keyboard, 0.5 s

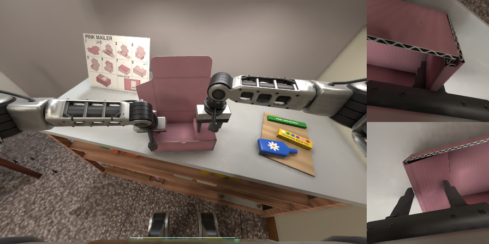R 100 395 310, 0 100 8, -100 0 -3, 63. L -120 434 329, -1 91 41, -100 0 -3, 9. Base. Head 0 49. Camera 457, 0 75 66, 100 0 0

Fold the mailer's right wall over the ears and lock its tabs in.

R> d6 f26 w20 i18 j1 x33 L> x9
